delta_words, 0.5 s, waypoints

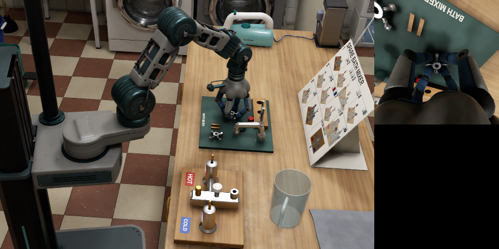R 205 1192 1537, 0 100 0, 42 0 91, 32, tips 0 -25 158, 25 0 158, 0 25 158, -25 0 158. Base. Camera 1221, 2 63 77, 100 -3 0

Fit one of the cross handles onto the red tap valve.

R right 0 close 29t500512500i491500500m500489500r509500500 B500500500
